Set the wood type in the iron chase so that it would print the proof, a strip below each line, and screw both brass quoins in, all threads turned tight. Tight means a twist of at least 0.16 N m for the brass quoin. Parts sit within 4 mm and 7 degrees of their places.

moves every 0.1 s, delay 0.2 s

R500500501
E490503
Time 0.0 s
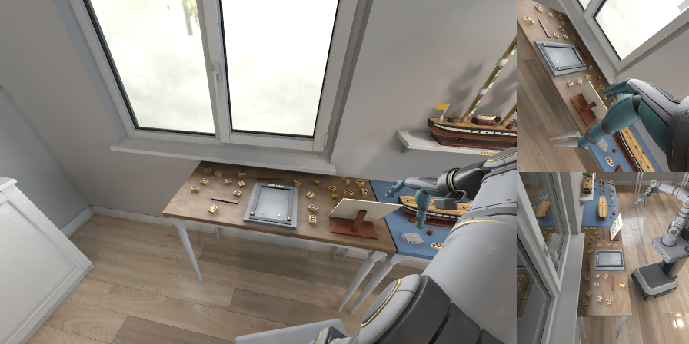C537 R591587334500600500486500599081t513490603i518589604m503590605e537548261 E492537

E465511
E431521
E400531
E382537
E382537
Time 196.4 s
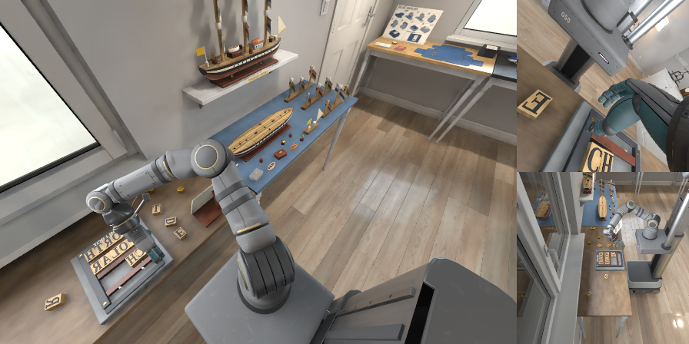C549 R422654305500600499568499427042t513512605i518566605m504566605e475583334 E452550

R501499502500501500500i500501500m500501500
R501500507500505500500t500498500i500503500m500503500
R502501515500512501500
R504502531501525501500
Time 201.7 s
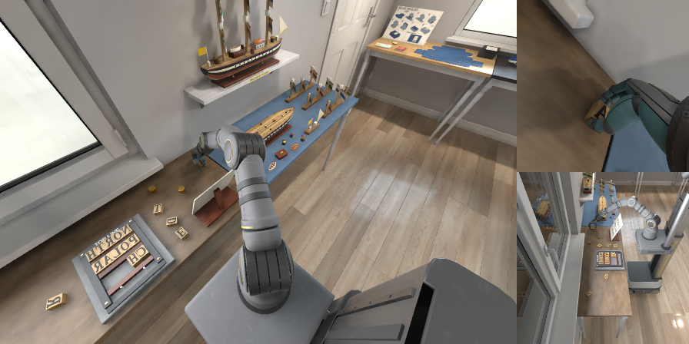C549 R434667411500600500425500566032t513518604i518562605m503563605e494581340 E452550

R500491500t501510498i500493499m500496499
R500481499t500508499i500494499
R498471493m500497499
R495465484
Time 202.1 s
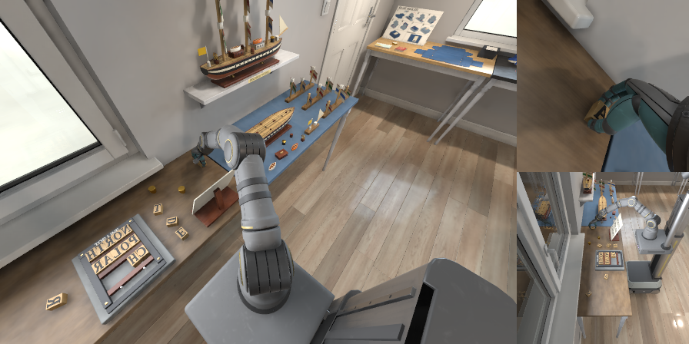C549 R434667411500600500425500566033t513517604i517562605m503563605e494581340 E452550

R490467466t501511498
R484474449i500493499m500496499
R479485432499500500500
R475493421t501512498
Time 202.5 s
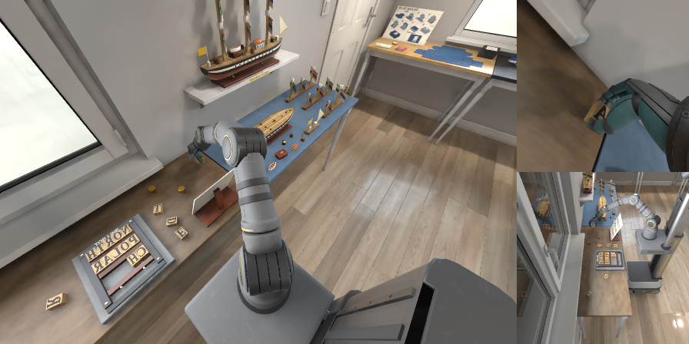C549 R432657407500600500425500566034t513516605i518562605m503563605e494573335 E452550

R473498414
R472499412
R473499411
R473499412
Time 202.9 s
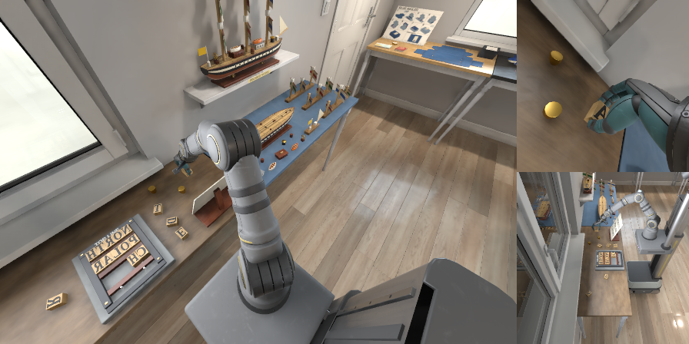C549 R424653383500600500425500566034t513516604i518562605m503563605e489560322 E452550

R474499416
R474499421
R475499423e484496439
R475499424e488500440
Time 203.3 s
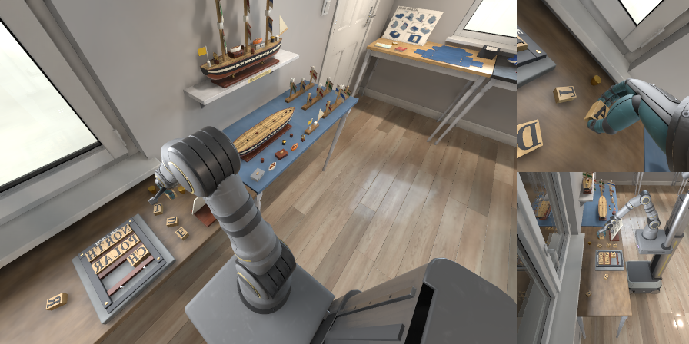C549 R416653354500600500425500567033t513516604i518562605m503563605e481552302 E452550

R475499421t500511498e492503439
R474499418
R473498416
R474498420
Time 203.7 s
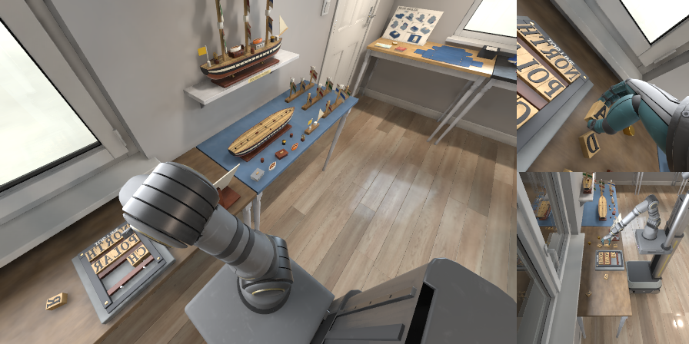C549 R408653329500600500425500566034t513516604i518562605m503563605e476551282 E452550

R478499431
R484499449
R490500467
hold
